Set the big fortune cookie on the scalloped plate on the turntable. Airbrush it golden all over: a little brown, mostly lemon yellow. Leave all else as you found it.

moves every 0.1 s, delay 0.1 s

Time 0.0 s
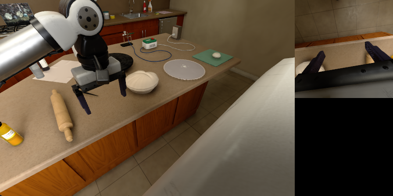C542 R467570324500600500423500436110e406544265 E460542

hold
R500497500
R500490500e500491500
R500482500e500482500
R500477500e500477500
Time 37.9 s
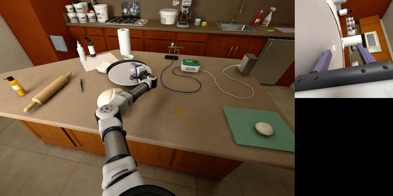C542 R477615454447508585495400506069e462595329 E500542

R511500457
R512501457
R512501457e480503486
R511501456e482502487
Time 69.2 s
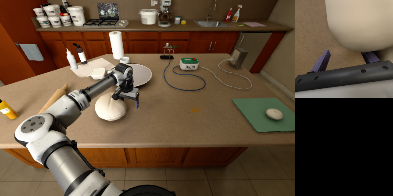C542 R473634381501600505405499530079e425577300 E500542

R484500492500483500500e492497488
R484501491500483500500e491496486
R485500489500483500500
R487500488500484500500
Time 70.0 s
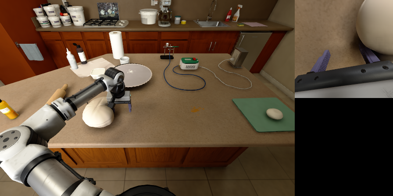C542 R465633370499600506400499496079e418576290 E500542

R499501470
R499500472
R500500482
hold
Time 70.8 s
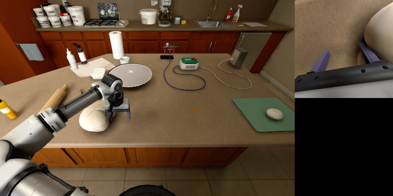C542 R465633359499600505400499495079e414576279 E500542

R503499520
R500499520
R498499521
R495500521e506496512
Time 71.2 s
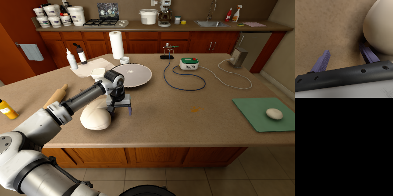C542 R465633367499600505400499495079e417577287 E500542

R493500520
R491500519
R488500517
R486500516
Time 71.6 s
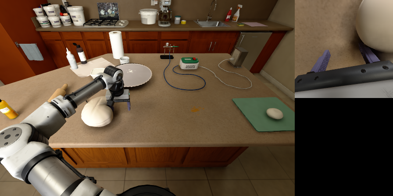C542 R462632375499600505400499495079e419575292 E500542

R484500514
R483500512
R481501510
R479501508501500500500
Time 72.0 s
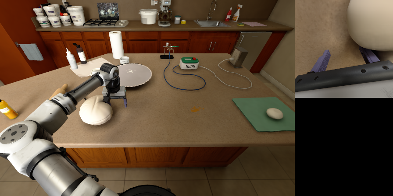C542 R456632381499600505400499496079e420576294 E500542

R480500506e498498496
R479500503
R479500501
R480500499
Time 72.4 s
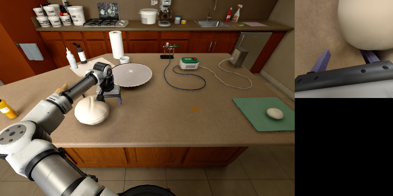C542 R448632382499600505400499496079e420575292 E500542

R486500498
hold
hold
hold
R507500506500507500500
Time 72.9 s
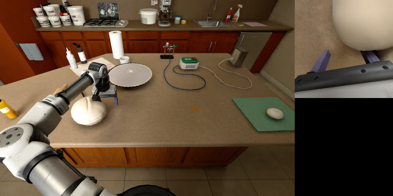C542 R445632382499600506400499496079e419576291 E500542

R514500513500514500500
R517501516500517499500e510499517
R513501514500517499500
R502500509500518500500
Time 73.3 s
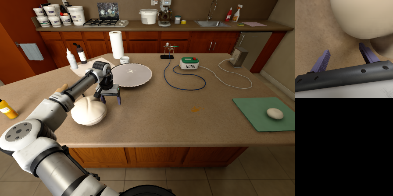C542 R450634387501600505401500516079e423577297 E500542

R492501503500518500500
R488500501500517500500
R487500500501517500500
R487500500501518500500
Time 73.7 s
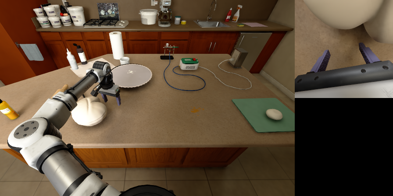C542 R447634389502600504409500541079e423578297 E500542

R487501500500517500500
R487501500500517500500
R488501500500516500500
R492500500500510500500
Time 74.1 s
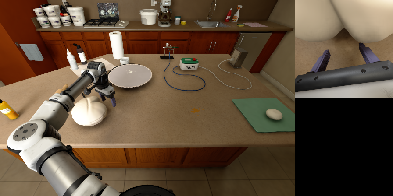C542 R442635389504600504422501563079e422580297 E500542

hold
hold
R495499494501503501500
R490499489501504501500
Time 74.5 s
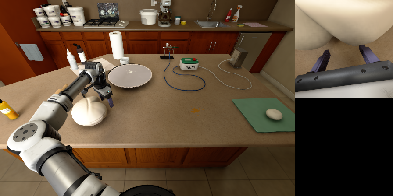C542 R440635389504600503426501567079e423580297 E500542

R485499491500497500500
R482500496500488500500
R480501497500483500500
R480500495500482500500
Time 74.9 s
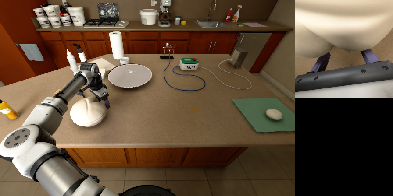C542 R435634386503600504423500564080e420580293 E500542

R480500493500482499500
R481500492500482499500
R482501491499483500500
R482501490499483500500
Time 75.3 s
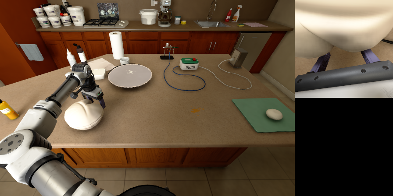C542 R427634384502600506410500543080e418581289 E500542

R482501489500482500500
R483501488500482500500
R485501487499482500500
R486501486499482499500
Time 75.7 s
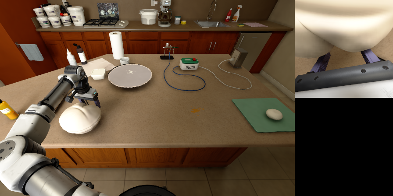C542 R418634379500600506401499517080e416581284 E500542

R488501485500485499500
R491501482500488500500
R495501479500493500500
R499501478
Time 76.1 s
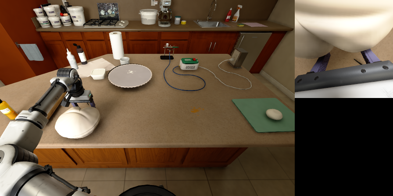C542 R414634373499600506400499497080e413583277 E500542

R501501477
R501501477
R501501476
R500501478
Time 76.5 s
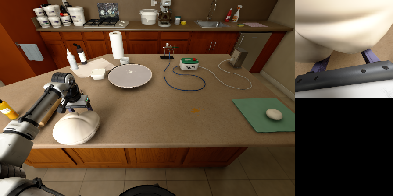C542 R414634364499600506400500496080e410584268 E500542

R500501485
hold
hold
hold
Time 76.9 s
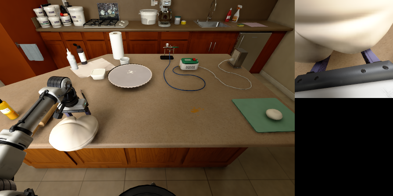C542 R414634359500600506400500496079e409585264 E500542

R500501495
R500501490
R500501486
R501500487
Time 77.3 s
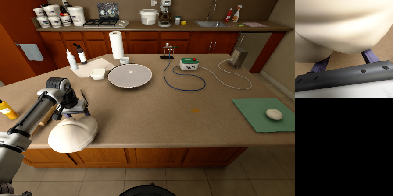C542 R414634355500600506400500496079e409585261 E500542

R500500487
R500501488
R500501492
R501501497499500500500
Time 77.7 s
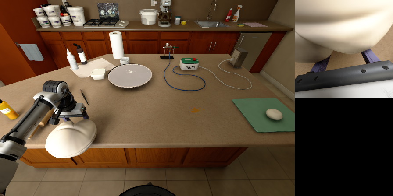C542 R414634351500600506400500496079e408586257 E500542

hold
hold
R500500502
R500500505
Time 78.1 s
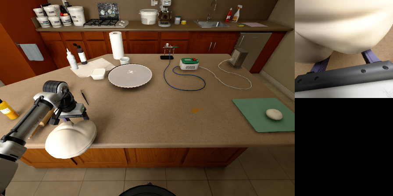C542 R414634351500600505400500496079e408586257 E500542

R500500508
R500496508e500465503
R500477504e500455501
R500454500e501467500
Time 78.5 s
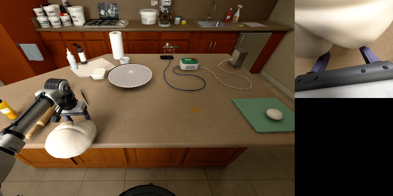C542 R413629354499600505400500496079e409574259 E500542

R503446500e502476501
R505449501501501500530e503473503
R515464503502506502500e503482504
R526476507503512504500e503486505
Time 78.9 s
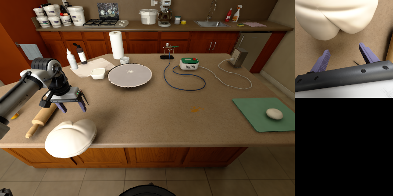C542 R416609354499600507400499499088e410565260 E500542

R536487509504515506500
R541492510504517506500
R543495510504518506500
R543495510505517506500e503494511
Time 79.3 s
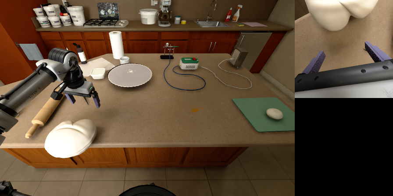C542 R431605358493599513402491520109e410563263 E500542

R544495510505517506500e504492513
R544494510504518506500e505493516
R544495511505518505500e506495518
R543495511505517505500e507493519
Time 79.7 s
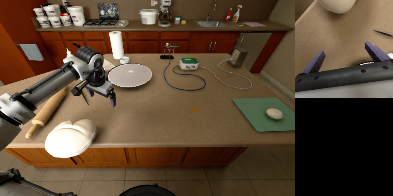C542 R452602363489596524414479546109e413559271 E500542

R543494510505517506500
R544494510505518506500
R545495510505518506500
R544494511504517506500e512492525
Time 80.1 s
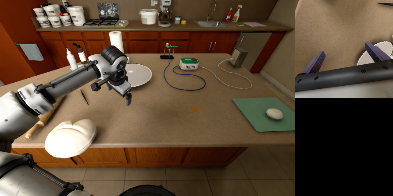C542 R471600367488593534431467565109e417557280 E500542

R544494511504517505500e514490525
R545494510505518506500e515491525
R545494510505517506500e515493525
R545494511505517505500e518493526
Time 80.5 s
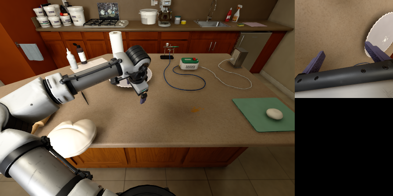C542 R488597370489590542450459576109e422554289 E500542

R544494511505518505500e519493525
R544494510505518506500e521493525
R545494510505517506500e522493525
R545494510505517506500e523494524
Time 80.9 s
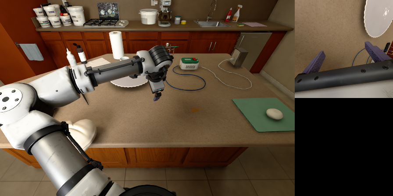C542 R510594375494585552478449583109e433550302 E500542

R545493510505518506500e524494523
R543494509505517505500e523496521
R527496506503510503500e515497513
R509499502
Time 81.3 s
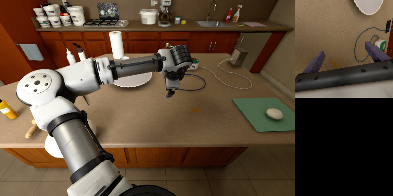C542 R526592378500582557500443582109e442548311 E500542

hold
hold
hold
hold
B500501500
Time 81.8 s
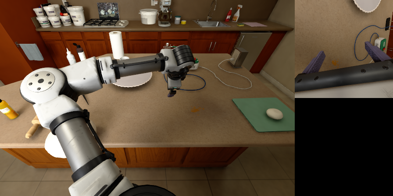C542 R527592379500582557500443582109e442548311 E500542

B498504500
B496508500
B494512500
B491515500
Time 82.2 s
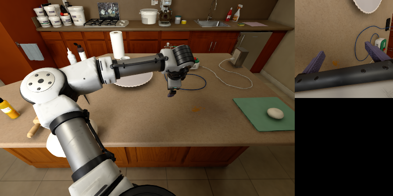C542 R527592379500582557500443582109e442548311 E500542

B489519500
B488522500
B486525500
B484529500
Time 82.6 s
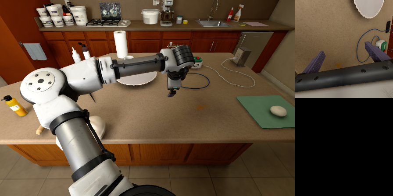C542 R527592378500582557500443582109e442548311 E500542

B482532500
B481534500
B479537501
B478539501
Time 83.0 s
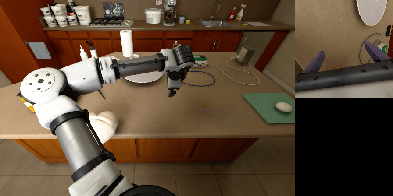C542 R526592379500582557500443582109e441548311 E500542

B477541500
B477542500
B476543500
B475544500
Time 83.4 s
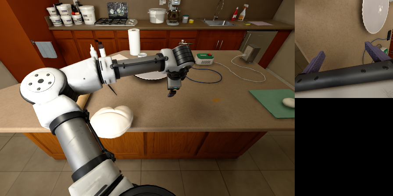C542 R527592379500582557500443582109e444548312 E500542

B475545500
B475545501
B475545501
B475545500
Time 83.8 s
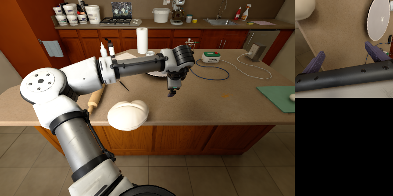C542 R527592379500582557500443582109e444548312 E500542

B476544500
B476543500
B477541501
B478539500
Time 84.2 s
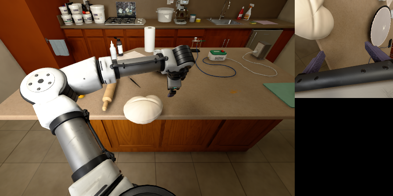C542 R527592379500582557500443582109e442548311 E500542

B479537500
B480535500
B482532501
B484529500
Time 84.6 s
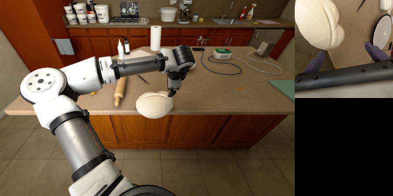C542 R527592379500582558500442582109e442548311 E500542

B486526500
B487523500
B489520500
B491516500
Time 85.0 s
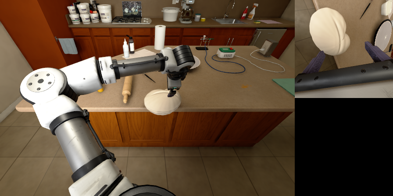C542 R527592379500582557500443582109e443548311 E500542

B493512500
B495508500
B498505500
hold
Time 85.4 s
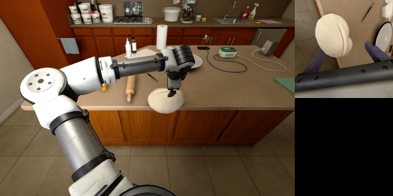C542 R527592379500582558500442582109e442548311 E500542

hold
hold
hold
hold
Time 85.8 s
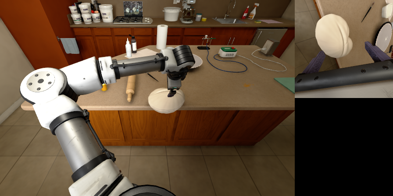C542 R527592379500582557500443582109e442548311 E500542

hold
hold
R501509497507500500500
R501517494514500501500
R501521493517499501500
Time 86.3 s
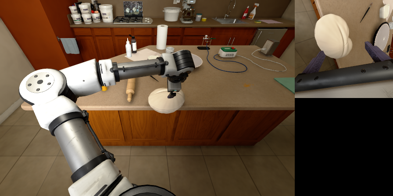C542 R527595377500576565501435576109e440549310 E500542

R501522492518499500500
R501526491518500500500
R501531489517500501500
R500533488517500501500
